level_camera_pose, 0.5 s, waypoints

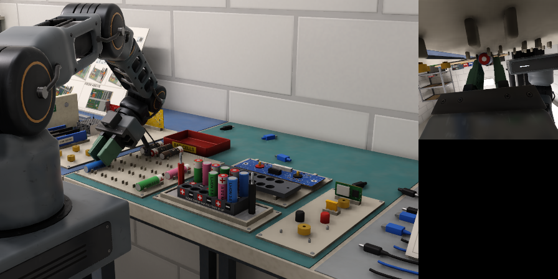R -246 379 1134, -51 61 -61, 76 -1 -65, 22. Base. Camera 1213, 0 29 96, 100 1 0
R439595533449561439576499435022 B500500500

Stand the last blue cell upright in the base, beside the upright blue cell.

R439596533449561439576499435000
